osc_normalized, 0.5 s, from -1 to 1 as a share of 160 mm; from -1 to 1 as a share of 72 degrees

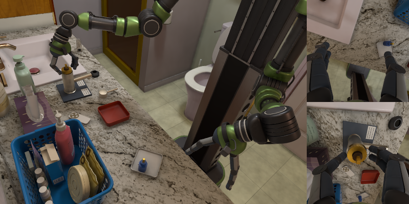R 616 -467 145, -11 -1 -99, -99 -12 11, 53, tips 0 -36 145, 12 34 146, -12 34 147. L 478 299 215, 34 0 -94, 24 -97 9, 126, tips 0 75 145, 12 -74 147, -12 -74 147. Base. Camera 885 431 776, -52 -53 -67, -78 61 13

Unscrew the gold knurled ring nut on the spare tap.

[0.001, 0.002, 0.003, -0.001, -0.004, -0.162, 0.16, 0.000, 0.000, 0.000, 0.000, 0.000, 0.000, 0.000, 0.000, 0.000, 0.000, 0.000, 0.000, 0.000, 0.000, 0.000, -1.00, 0.000, 0.000, 0.000, 0.000, 0.000, 0.000, 0.000, 0.000, 0.000, 0.000, 0.000, 0.000]
